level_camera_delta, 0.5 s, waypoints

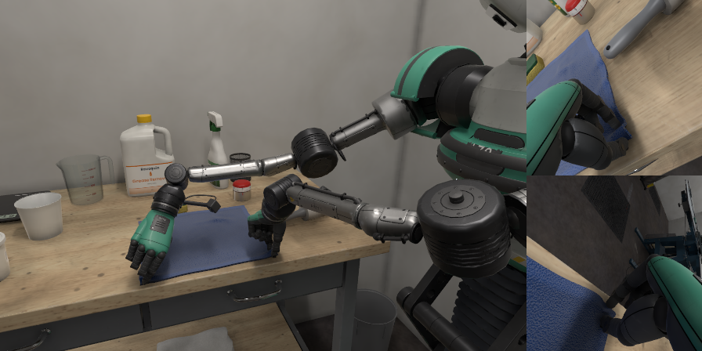R -254 453 640, -42 91 -5, 12 0 -99, 3, tips 14 33 125, 16 58 126, 6 43 74, -9 40 66, -22 39 60. L 19 453 743, -1 100 0, 32 0 -95, 4, tips 16 -35 124, 15 -64 125, 6 -44 74, -10 -40 66, -21 -39 60. Camera 469, 0 33 94, 100 1 0

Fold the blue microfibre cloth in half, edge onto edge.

R501505495500500499497t501515498i503485497m500500500r500500499l500500500 L502504493499500499496t499494500i500500500m500500500r500500500l500500500
